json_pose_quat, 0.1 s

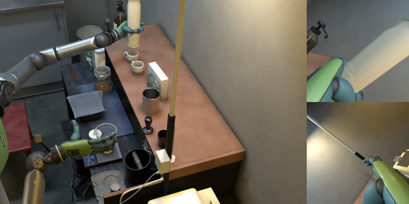R 498 36 1312, 33 94 10, 93 -34 11, 96, tips 15 -36 106, 21 130 107, 4 131 108, -13 131 105, -31 125 83. L 561 813 1243, 99 11 -3, 11 -99 -7, 17, tips 15 -32 120, 21 -73 124, 4 -55 123, -12 -72 121, -27 -89 108. Camera 756 -840 2243, -5 74 -67, 99 10 3
{"right": {"position": [0.498, 0.036, 1.312], "rotation": [0.394, -0.527, -0.416, -0.628], "gripper": 0.096, "thumb": [0.015, -0.036, 0.106], "index": [0.021, 0.130, 0.107], "middle": [0.004, 0.131, 0.108], "ring": [-0.013, 0.131, 0.105], "little": [-0.031, 0.125, 0.083]}, "left": {"position": [0.561, 0.813, 1.243], "rotation": [0.064, -0.719, -0.015, -0.692], "gripper": 0.017, "thumb": [0.015, -0.032, 0.120], "index": [0.021, -0.073, 0.124], "middle": [0.004, -0.055, 0.123], "ring": [-0.012, -0.072, 0.121], "little": [-0.027, -0.089, 0.108]}}

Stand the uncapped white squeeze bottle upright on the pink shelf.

{"right": {"position": [0.498, 0.036, 1.313], "rotation": [0.394, -0.526, -0.416, -0.628]}, "left": {"position": [0.560, 0.863, 1.237], "rotation": [0.098, -0.717, -0.049, -0.688], "gripper": 0.002, "thumb": [0.019, -0.070, 0.102], "index": [0.021, -0.060, 0.123], "middle": [0.004, -0.048, 0.120], "ring": [-0.012, -0.067, 0.120], "little": [-0.028, -0.088, 0.109]}}
